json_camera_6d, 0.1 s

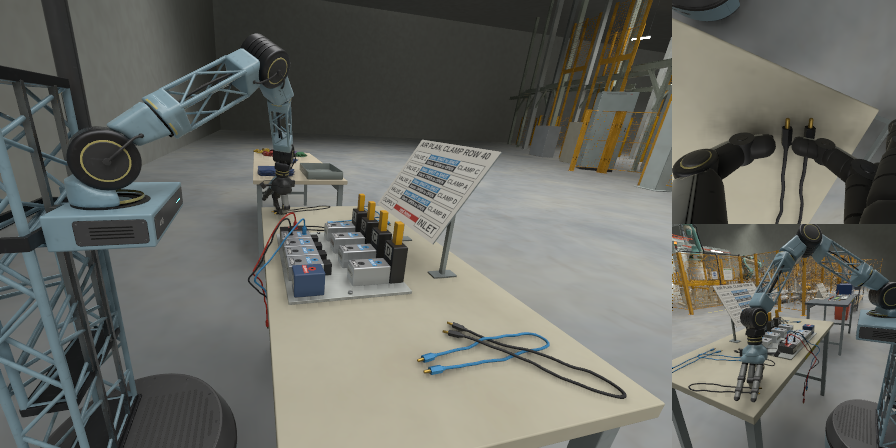R -269 -63 1467, -15 88 45, -52 -46 72, 18, tips 0 -22 158, 30 125 157, 0 19 160, -30 123 158. Base. Camera 1309, 5 -94 -32
{"arm": {"position": [-0.269, -0.063, 1.467], "rotation": [-0.839, 0.130, -0.529, -0.523, -0.460, 0.717], "gripper": 0.018, "thumb": [0.000, -0.022, 0.158], "index": [0.030, 0.125, 0.157], "middle": [0.000, 0.019, 0.160], "ring": [-0.030, 0.123, 0.158]}, "base": [0.000, 0.000, 0.000]}

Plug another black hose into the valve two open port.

{"arm": {"position": [-0.269, -0.058, 1.469], "rotation": [-0.839, 0.131, -0.529, -0.524, -0.460, 0.717], "gripper": 0.018, "thumb": [0.000, -0.022, 0.158], "index": [0.030, 0.124, 0.156], "middle": [0.000, 0.020, 0.160], "ring": [-0.030, 0.125, 0.157]}, "base": [0.000, 0.000, 0.000]}
